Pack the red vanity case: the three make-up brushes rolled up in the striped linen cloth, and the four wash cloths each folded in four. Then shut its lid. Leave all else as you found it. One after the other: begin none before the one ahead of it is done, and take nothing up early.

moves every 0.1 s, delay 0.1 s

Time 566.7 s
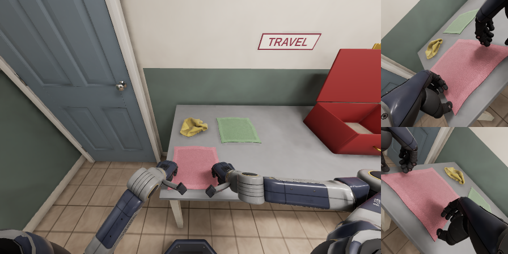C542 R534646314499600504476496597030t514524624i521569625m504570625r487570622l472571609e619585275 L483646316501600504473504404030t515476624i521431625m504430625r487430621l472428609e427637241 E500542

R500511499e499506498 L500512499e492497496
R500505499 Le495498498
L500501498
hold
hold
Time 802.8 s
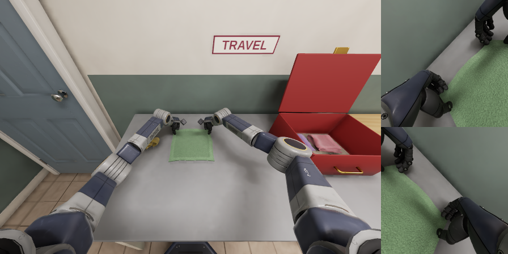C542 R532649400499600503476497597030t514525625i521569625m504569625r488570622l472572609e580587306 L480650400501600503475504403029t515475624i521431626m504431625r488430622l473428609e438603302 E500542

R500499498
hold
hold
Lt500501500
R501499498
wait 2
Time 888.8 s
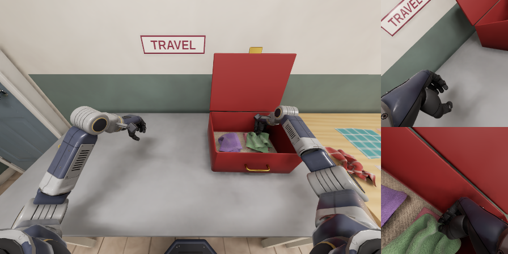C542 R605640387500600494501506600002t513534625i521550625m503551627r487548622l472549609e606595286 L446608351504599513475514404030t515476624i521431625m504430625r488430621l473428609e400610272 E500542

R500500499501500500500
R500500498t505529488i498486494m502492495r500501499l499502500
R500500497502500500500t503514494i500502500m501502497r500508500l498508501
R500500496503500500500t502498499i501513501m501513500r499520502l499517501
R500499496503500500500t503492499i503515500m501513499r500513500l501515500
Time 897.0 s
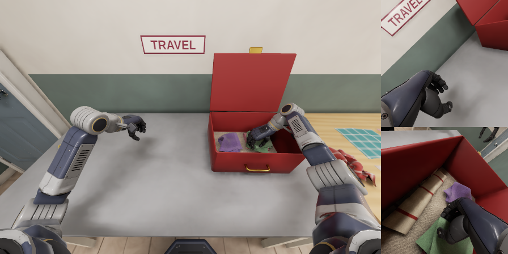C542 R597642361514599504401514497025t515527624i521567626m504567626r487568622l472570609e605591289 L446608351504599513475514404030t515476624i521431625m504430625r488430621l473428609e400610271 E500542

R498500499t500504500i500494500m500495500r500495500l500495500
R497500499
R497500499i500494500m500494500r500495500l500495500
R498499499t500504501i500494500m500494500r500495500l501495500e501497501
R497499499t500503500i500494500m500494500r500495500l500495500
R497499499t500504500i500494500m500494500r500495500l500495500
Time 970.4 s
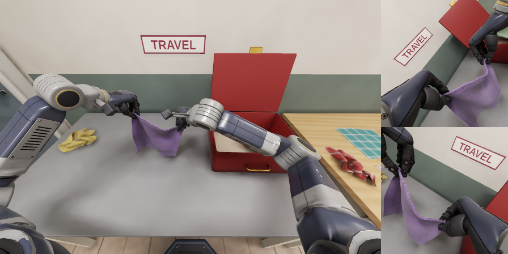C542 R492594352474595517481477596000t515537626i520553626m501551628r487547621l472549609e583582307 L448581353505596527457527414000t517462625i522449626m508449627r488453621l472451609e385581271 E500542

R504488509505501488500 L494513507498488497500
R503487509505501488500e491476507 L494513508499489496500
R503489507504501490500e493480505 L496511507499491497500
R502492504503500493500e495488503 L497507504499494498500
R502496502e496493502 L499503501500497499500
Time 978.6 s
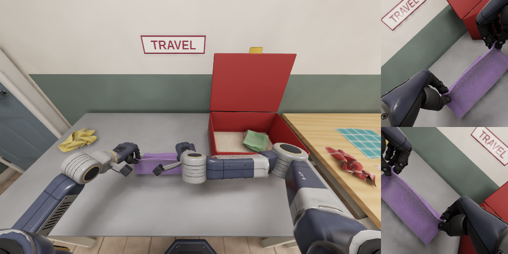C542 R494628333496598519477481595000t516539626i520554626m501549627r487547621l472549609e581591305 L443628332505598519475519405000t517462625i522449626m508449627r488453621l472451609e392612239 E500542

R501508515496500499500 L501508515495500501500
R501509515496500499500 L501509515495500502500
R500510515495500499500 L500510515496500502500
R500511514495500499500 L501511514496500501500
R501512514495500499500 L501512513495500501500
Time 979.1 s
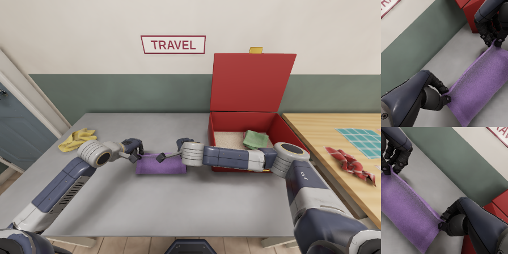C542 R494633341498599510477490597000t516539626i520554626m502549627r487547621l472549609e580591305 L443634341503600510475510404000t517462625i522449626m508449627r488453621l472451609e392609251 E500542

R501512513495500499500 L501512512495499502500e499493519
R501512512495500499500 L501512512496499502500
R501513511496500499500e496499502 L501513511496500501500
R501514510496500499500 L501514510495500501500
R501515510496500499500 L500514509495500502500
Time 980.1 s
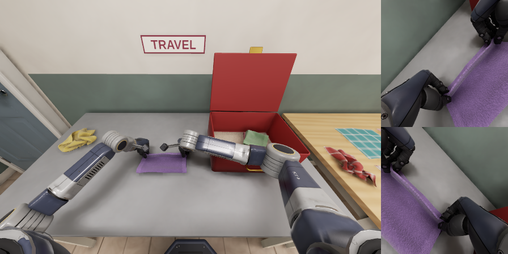C542 R494647352502600494476507597000t516539625i520554627m502548626r487547621l472549609e576593305 L443648351499600493475493403000t517462625i522449626m508449627r488453621l472451609e394607264 E500542

L501500499500500501500
hold
R501500500t503538480 Lt503463481
Rt502528487i499485493m503495495r500505501l499505501 Lt501473488i498514494m496507495r499495501l499495501
Rt500506495i501503499m502508498r499514501l499510501 Lt499494496i499496500m496496498r499486501l499490501
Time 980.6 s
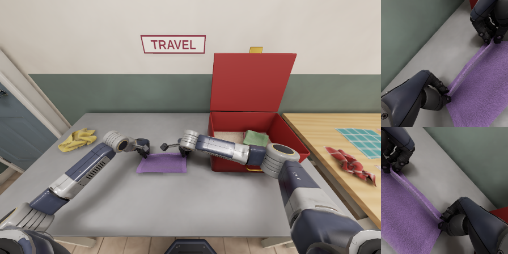C542 R494647352501600493476507597000t516539625i520554627m502548626r487547621l472549609e576593305 L443648351498600493475493403000t517462625i522449626m508449627r488453621l472451609e394607265 E500542

Rt499490499i501513500m501514500r499516500l500516500 Lt498509499i500487500m497486499r500483500l499484500
Rt498486499i501513499m501514499r501511500 Lt499512500i500484500m499483500r501488500l500488500
Rt497484501i500510499m501515500r501509499l501507499 Lt499514500i500485498m499486499r500491500l501490499
Rt499493501i500503499m501507500r501505500l501506499 Lt500507500i500494499m500495499r500495500l501494499
Ri500499500m500502501l500504500 Lt500501500
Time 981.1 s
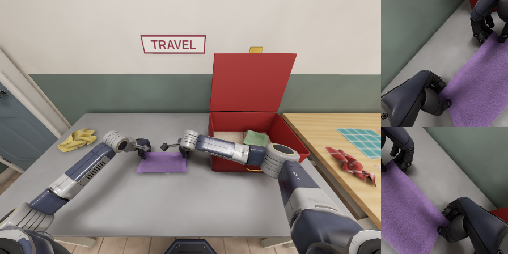C542 R494647352501600493476507597025t515527624i521568625m504567625r488564622l472565609e576593305 L443648351498600493475493403025t515473624i521432625m504432625r488435622l472434610e394607265 E500542

Rt500501500 Li500502501
hold
Lm500501500
hold
hold
R501492501t500492500i500508500m500508500r500509500l500508500 L500491501t500503500i500497499m500497500r500497500l500497500
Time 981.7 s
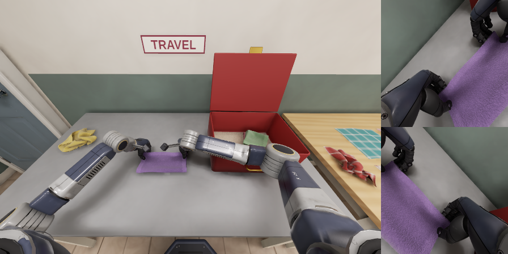C542 R494647352501600493476507597024t515527624i521566626m504567626r488567622l472569609e576593305 L443648351498600493475493403024t515473624i521433626m504434625r488433622l472431609e394607265 E500542

R501485503t500489500i500511500m500511500r500511500l500511500 L500483504
R501480504501497500500e502487504 L499478505501500499500i500498500
R501477503501493500500 L497476505502500499500
R501478502502489501500 L494476503503501499500e494489502
R500480502502487501500 L490477502504501499500e493490498
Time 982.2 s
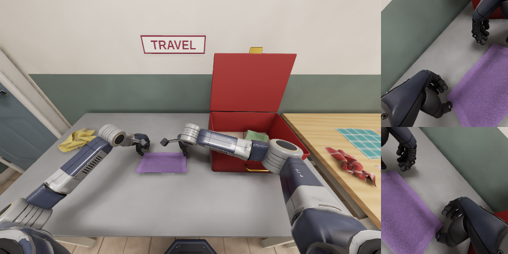C542 R494638354502600495469506595045t515517624i521577626m504577626r488577622l472580609e578588307 L442638354499600495475495403030t515476624i521431625m504431625r487430622l472428609e392602267 E500542

R500481501502486501500 L486478502504500499500
R500482501502486501500 L484480502504499499500
R500485500502486501500 L483482501504500499500
R500485500502486501500 L483483501503500499500
R500486499501485501500 L484483501503500499500
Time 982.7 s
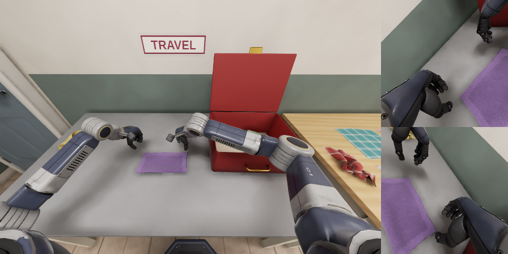C542 R494629355501600499445501584046t515516624i521577626m504578626r488578622l472580609e582585306 L433627356501600503475503403030t515476624i521431626m504431625r487430622l472428609e389599263 E500542

R499488499501485501500 L485484500503500500500
R499488499501486501500e504495500 L486485500503500500500
R499488499501486501500e502494501 L487486500502500499500
R499489500500486501500e500496501 L487486501502500499500
R498490499500486501500 L488486500502500500500
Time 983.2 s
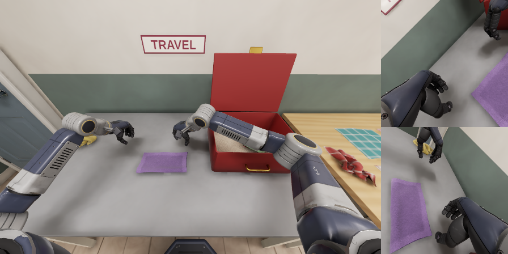C542 R493622355500600501424499565046t515516624i521577626m504578626r488578622l472580609e584582306 L425619357503600507475508404030t515476624i521431626m504431625r487430622l472428609e387597261 E500542

R497490499500485501500 L488487500502500500500
R497490499500485501500 L488488500e496493498
R497491499501486500500 L487488500502500500500e496493497
R497492499501486500500 L487489500
R496493499500486501500 L488490499502500499500
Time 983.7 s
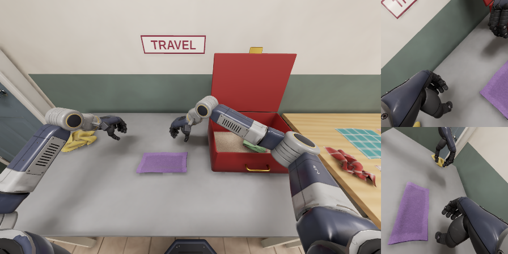C542 R491618355499600501409498541046t515516624i521577626m504578626r488578622l472580609e581581307 L418612357503599511475511404030t515476624i521431626m504431625r487430622l472428609e385594259 E500542

R496494499500486501500 L489491499502500499500
R497496498500489500500 L491493499
R498497498500492500500 L495495499501500500500
L498497499
hold
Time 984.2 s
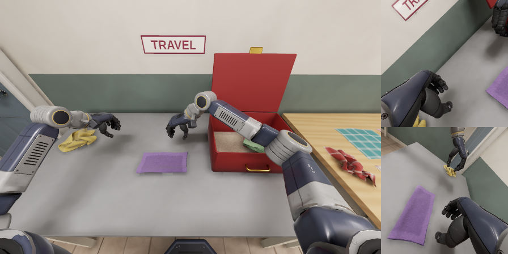C542 R489615355498600500402498522046t515516624i521577626m504578626r488578622l472580609e578582309 L413609357504599513475514404030t515476624i521431626m504431625r487430622l472428609e384594257 E500542

R501499499
hold
R500500499
R497503496501499500500
R493507493501497500500
R489510491500495500500
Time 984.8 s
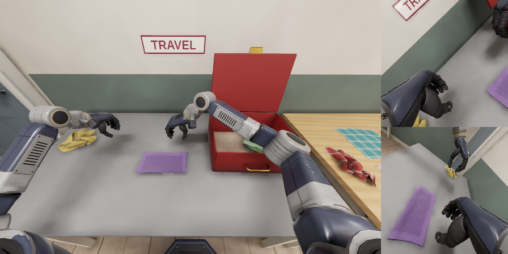C542 R487617354498600501402497520046t515516624i521577626m504578626r488578622l472580609e577583309 L412609357504599513475514404030t515476624i521431626m504431625r487430622l472428609e384594257 E500542

R487513491500495500500e490504502
R486516490500495500500e490505501
R486516489500494500500e490507500
R487516489500494500500
R488516490500494501500
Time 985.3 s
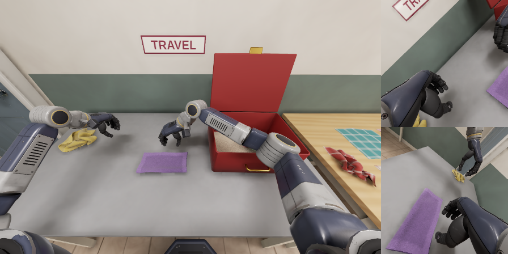C542 R479625349498600500400498509046t515516624i521577626m504578626r488578622l472580609e571586309 L413609357504599513475514404030t515476624i521431626m504431625r487430622l472428609e384594257 E500542

R488517491500494501500
R489517491501495500500
R489518490501497500500
R489518490500498500500
R490519491
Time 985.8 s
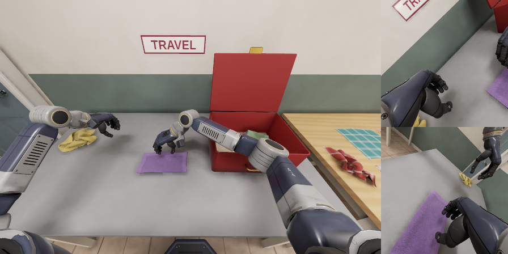C542 R472636344498600500400498501046t515516624i521577626m504578626r488578622l472580609e566591308 L413609357504599513475514404030t515476624i521431626m504431625r487430622l472428609e384594257 E500542

R491520492e493507498
R495521495
R499520497
R500517498
R501512499
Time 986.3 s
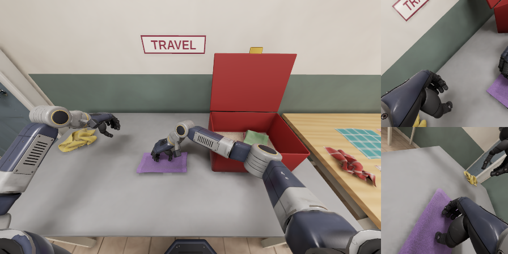C542 R469647342498600500400498501046t515516624i521577626m504578626r488578622l472580609e564596307 L413609358504599513475514404030t515476624i521431626m504431625r487430622l472428609e384594257 E500542

hold
R501501499
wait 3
R501500499
R501502499
R501503499
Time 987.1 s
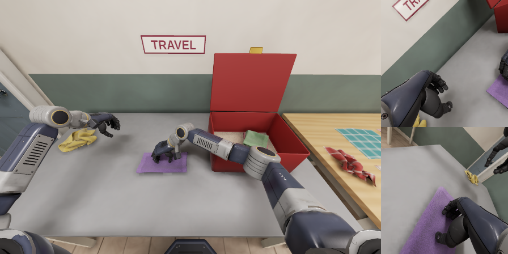C542 R469649342498600500400498501046t515516624i521577626m504578626r488578622l472580609e563597306 L413609358504599513475514404030t515476624i521431626m504431625r487430622l472428609e384594257 E500542

R501503499
hold
R501502499
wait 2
Rt500504501i500495500m500495500r500496500l500497500
Rt500505500r500495500l500496500
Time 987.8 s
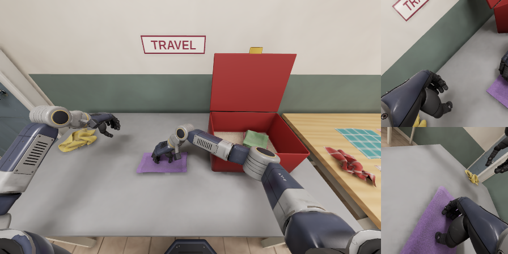C542 R469650343497600500400497501045t515516624i521577626m504577626r488577622l472579609e563598306 L413609358504599513475514404030t515476624i521431626m504431625r487430622l472428609e384594258 E500542

R501503499i500494500m500495500r500495500l500496500
Rt500506500i500494500m500495500r500495500l500496500
Ri500494500m500495500r500495500l500495500
Ri500494500m500495500r500495500
Rt501506500i500494500m500495500r500495500l501495500
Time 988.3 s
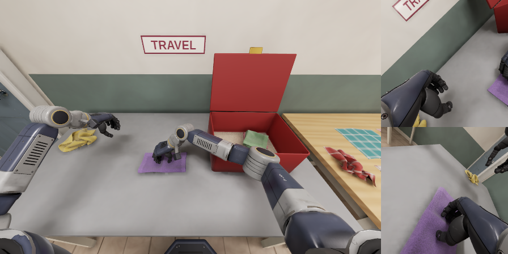C542 R469650343497600501400497501033t514521625i521568626m504569625r488569622l472572609e563598306 L413609358504599513475514404030t515476624i521431626m504431625r487430622l472428609e384594258 E500542

Rt501506500i500494500m500495500r500495500l501495500
R502504499t500507500i500493500m500495500r500494500l500495500
Rt500507500i500493500m500495500r500494500l500495500
R502503499t500507499i500493499m500495500r500494500l500495500
Rt500508499i500492499m500495500r500494500l500494500
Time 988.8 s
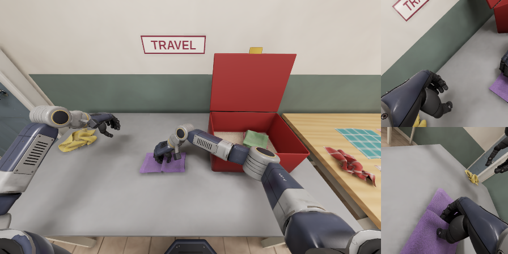C542 R469650343498600501400498501018t515527625i521560626m504561625r488560622l472565609e563598306 L412609358504599513475514404030t515476624i521431626m504431625r487430622l472428609e384594258 E500542

Rt500508499i500493499m500495500r500494500l500494500
Ri500494500m500495500r500494500l500494500
R501504499t501501500i500493500m500495500r500494499l500494500
Ri500492499m500494500r500494499l500494500
R502504499i500491498m500494500r500494500l500494500
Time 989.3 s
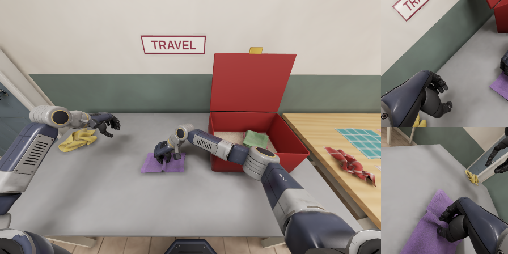C542 R469650343497600501400497501011t515528625i521554627m504555626r487552622l472555610e563598306 L413609358504599513475514404030t515476624i521431626m504431625r487430622l472428609e384594258 E500542

Rm500494499r500495500l500494500
R503504499i499497499m500493499
Rt501512497i499494498m500497498
Rt502526492i498487495m501494497
Rt504538485i498480491m501491494
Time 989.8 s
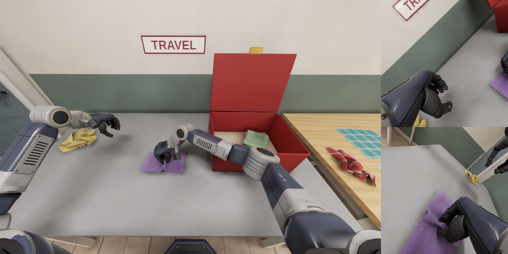C542 R469650343497600501400497501007t514529625i521550626m504552626r487547622l472549610e563598306 L413609358504599513475514404030t515476624i521431626m504431625r487430622l472428609e385594258 E500542

Rt505540483i497479490m501489495
R502504499t505537483m501490495
Rt505537483i498479490m501489495
Rt505537483i497478489m500488494
R502505498
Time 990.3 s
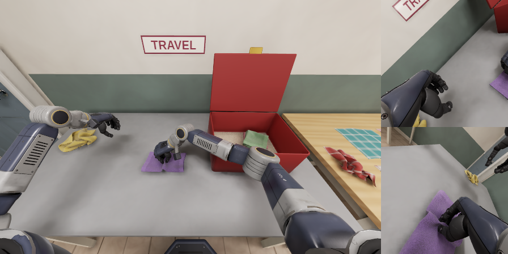C542 R469650343497600501400497501003t514532624i521550626m504551626r487547622l472549610e563598306 L413609358504599513475514404030t515476624i521431626m504431625r487430622l472428609e384594258 E500542

hold
R502504499t506538483
hold
hold
hold
R501493499t505536484i498479490m503489495
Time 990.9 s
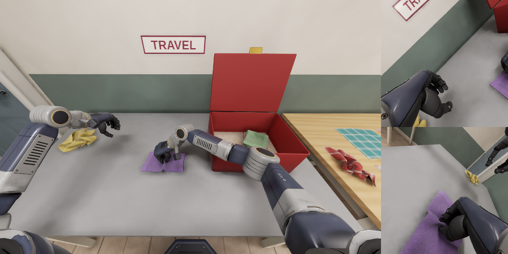C542 R469650343497600501400497501002t514533625i521550626m502550625r487547622l472549610e563598306 L413609358504599513475514404030t515476624i521431626m504431625r487430622l472428609e384594258 E500542

R502485499t505535484m503490495
R502476499t505534485i498480490
R502467499t505533486i498480491m503490495
R503463499e503482507
R503464499499501500500i498480491e503482506
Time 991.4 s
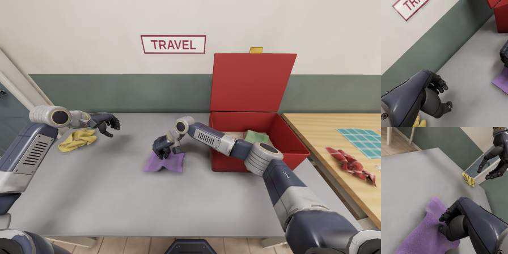C542 R469636342498600500400498501002t514533625i521550626m502550626r487547622l472549610e565592308 L413609357504599513475514404030t515476624i521431626m504431625r487430622l472428609e384594257 E500542

R505465499499504500500e505483505
R507465499500506501500t505533486e509484504
R510464499500507501500e511484503
R513464500500508501500i498481491e512484502
R515465500500508501500e514484501
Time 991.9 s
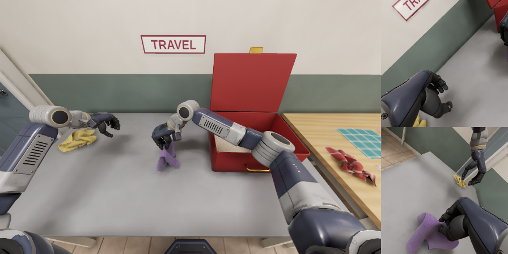C542 R474616343496600500401496512002t513533625i521550626m502550626r487547622l472549610e570583310 L413609357504599513475514404030t515476624i521431626m504431625r487430622l472428609e384594257 E500542

R517467500500508501500
R519469500500508501500t505532487
R520470501500509501500
R520473501500511500500
R520474500500513500500e516483497
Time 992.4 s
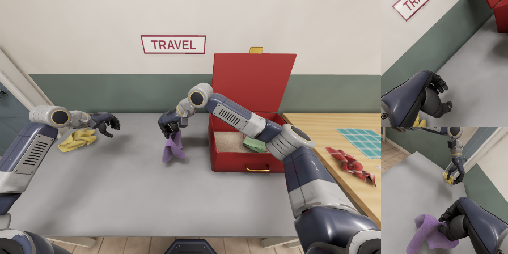C542 R483599343495600501405495529002t513533625i521551626m501550626r487547622l472549610e579575309 L412609358504599513475514404030t515476624i521431626m504431625r487430622l472428609e384594257 E500542

R522475500500514500500e517482496
R525475501500515500500e519485494
R527475502500515500500e519484493
R528476502500515500500
R529479502500515501500
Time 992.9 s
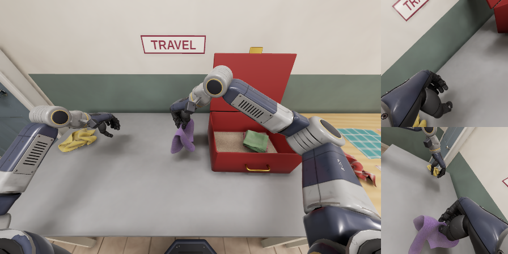C542 R495587345495600503415494553002t512533625i521550626m501550626r487547622l472549610e588567307 L412609358504599513475514404030t515476624i521431626m504431625r487430622l472428609e384593257 E500542

R530481502501516501500
R531484502501516500500
R531487502500515500500
R531492502499515500500e517491488
R531497502499515499500e517490487
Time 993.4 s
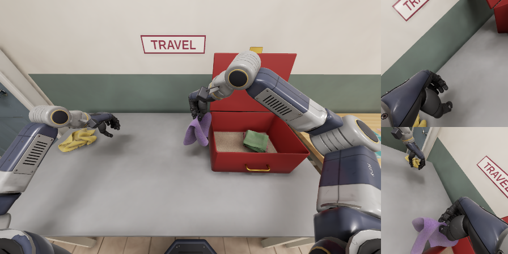C542 R514578347495600505437493577002t511533625i521550626m501551626r487547622l472549610e600561299 L412609358504599513475514404030t515476624i521431626m504431625r487430622l472428609e384594258 E500542

R533499502499515499500
R535500503499516499500
R536500504498516499500
R536500504498515499500
R536500503498515499500e514496486
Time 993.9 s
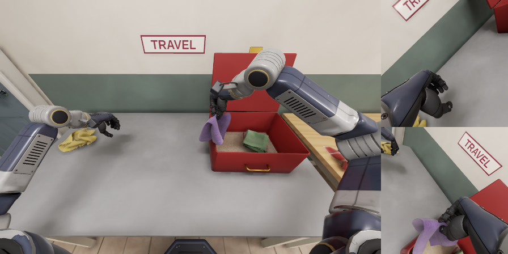C542 R533578349498600503463497593002t510533624i521549625m501551626r487547622l472549610e609559292 L412609358504599513475514404030t515476624i521431626m504431625r487430622l472428609e384593258 E500542

R535500503498515499500e512495487
R532501503498516499500e509494489
R529503503498515499500
R527509502496512499500
R525518502494510499500
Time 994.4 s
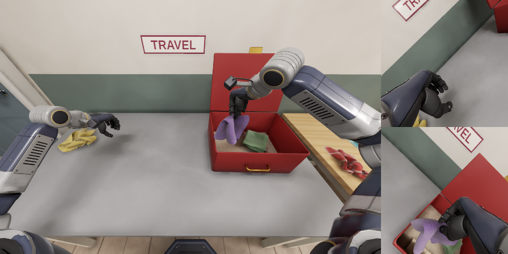C542 R550580351500600498489502599001t510533624i521549625m501551626r487547622l472549610e615558285 L412609358504599513475514404030t515476624i521431626m504431625r487430622l472428609e384594258 E500542

R521528502494509499500
R516534502494508499500e503513498
R508535501493505499500e500510501
R502534500493502500500
R500534500493501500500
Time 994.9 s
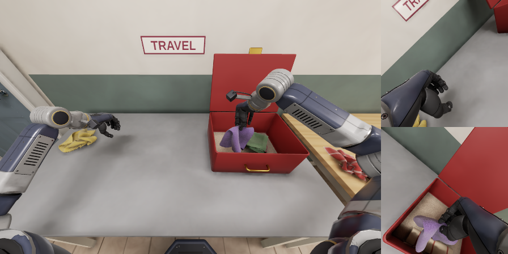C542 R557597351500599486501514599001t510533624i521549625m501551626r487547622l472549610e616563284 L412609358504599513475514404030t515476624i521431626m504431625r487430622l472428609e384594257 E500542

R500533500493500500500t508532487i498483492
R500527500494500500500
R501518499496500500500
R500509499
R500502499
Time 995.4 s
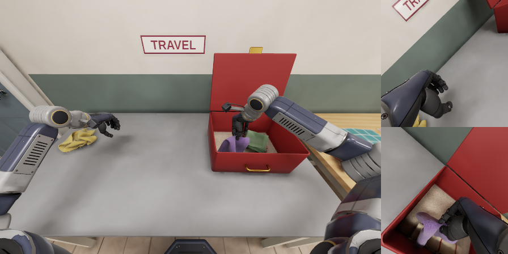C542 R557611351500597475501525597001t510533625i520549625m501551626r487547622l472549610e614570286 L412609358504599513475514404030t515476624i521431626m504431625r487430622l472428609e384594257 E500542

hold
hold
hold
hold
hold
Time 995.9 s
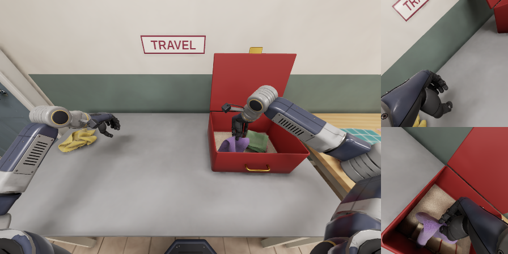C542 R557611351500597476501524597001t510533625i520549625m501551626r487547622l472549610e614571286 L412609358504599513475514404030t515476624i521431626m504431625r487430622l472428609e384594257 E500542

hold
hold
hold
hold
R500503501499500500500e499497502
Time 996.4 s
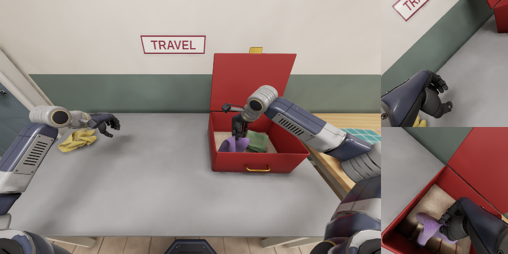C542 R557611351500597476501524597001t510533625i520549625m501551626r487547622l472549610e614571286 L412609358504599513475514404030t515476624i521431626m504431625r487430622l472428609e384594257 E500542

R500507503498500500500
R500510505497500500500
R500513507
R500513509498500500500
R500512510
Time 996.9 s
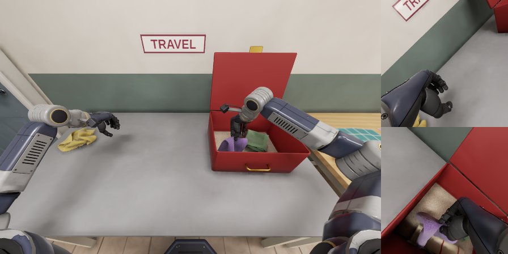C542 R556616355500596471501529596001t510533625i520549625m501551626r487547622l472549610e612571289 L412608358504599513475514404030t515476624i521431626m504431625r487430622l472428609e384593258 E500542

R500510511
R501509512
R501508513501500500500
R500507513502500500500
R500507514
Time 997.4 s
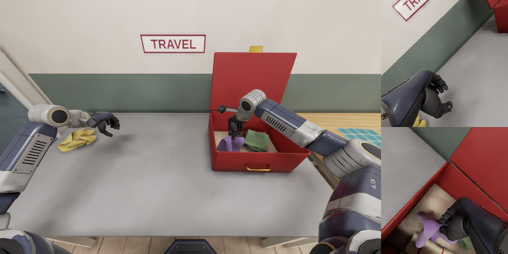C542 R556621362500596472501528596001t510533625i520549625m501551626r487547622l472549610e609574291 L412608358504599513475514404030t515476624i521431626m504431625r487430622l472428609e384593258 E500542

R501506514502500500500e493500506
R501506514503500500500
R501506514504500500500
R500506513504500500500
R500506513503501500500
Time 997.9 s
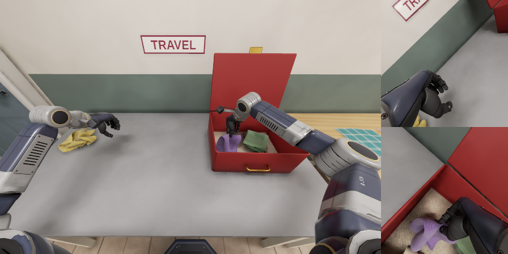C542 R557626371500597477501523597001t510533624i520549625m501551626r487547622l472549610e605576295 L412609357504599513475514404030t515476624i521431626m504431625r487430622l472428609e384594257 E500542

R501508512503501500500
R500509512504500500500
R501509512504500500500
R501510511504500500500
R500510510504500500500
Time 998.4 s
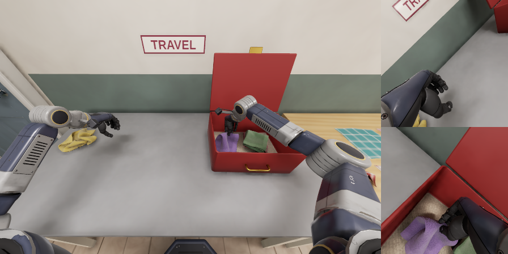C542 R557632379500599483501517599001t510534624i520549625m501551627r487547622l472549610e602580296 L412609357504599513475514404030t515476624i521431626m504431625r487430622l472428609e384594257 E500542

R500511510503500500500
R501512509503500500500e494504504
R501512509503500500500e495504502
R500512508503500500500e495506501
R500513507504500500500e495509501
